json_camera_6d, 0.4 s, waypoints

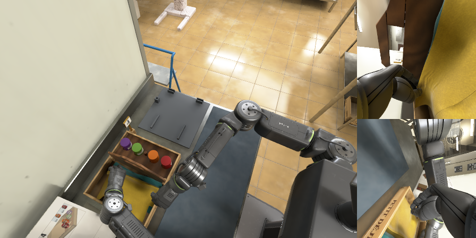R -68 292 689, -44 27 86, -48 74 -48, 0, tips 12 37 104, 18 44 105, 3 41 105, -10 42 103, -23 43 92. L -274 240 812, -52 6 85, -36 89 -28, 0, tips 14 -37 102, 17 -48 105, 4 -48 104, -10 -43 102, -24 -45 92. Base. Camera 857, -3 -52 -85
{"right": {"position": [-0.068, 0.292, 0.689], "rotation": [0.760, 0.620, 0.196, -0.478, 0.737, -0.478], "gripper": 0.000, "thumb": [0.012, 0.037, 0.104], "index": [0.018, 0.044, 0.105], "middle": [0.003, 0.041, 0.105], "ring": [-0.010, 0.042, 0.103], "little": [-0.023, 0.043, 0.092]}, "left": {"position": [-0.274, 0.240, 0.812], "rotation": [0.779, 0.447, 0.439, -0.357, 0.892, -0.276], "gripper": 0.000, "thumb": [0.014, -0.037, 0.102], "index": [0.017, -0.048, 0.105], "middle": [0.004, -0.048, 0.104], "ring": [-0.010, -0.043, 0.102], "little": [-0.024, -0.045, 0.092]}, "base": [0.000, 0.000, 0.000]}

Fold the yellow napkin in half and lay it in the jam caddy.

{"right": {"position": [-0.019, 0.273, 0.657], "rotation": [0.751, 0.625, 0.214, -0.477, 0.738, -0.478], "gripper": 0.000, "thumb": [0.012, 0.039, 0.103], "index": [0.018, 0.042, 0.105], "middle": [0.003, 0.040, 0.104], "ring": [-0.010, 0.042, 0.103], "little": [-0.023, 0.043, 0.092]}, "left": {"position": [-0.271, 0.237, 0.814], "rotation": [0.786, 0.440, 0.434, -0.354, 0.896, -0.268], "gripper": 0.000, "thumb": [0.015, -0.048, 0.097], "index": [0.017, -0.038, 0.101], "middle": [0.003, -0.046, 0.103], "ring": [-0.010, -0.044, 0.102], "little": [-0.024, -0.045, 0.092]}, "base": [0.000, 0.000, 0.000]}
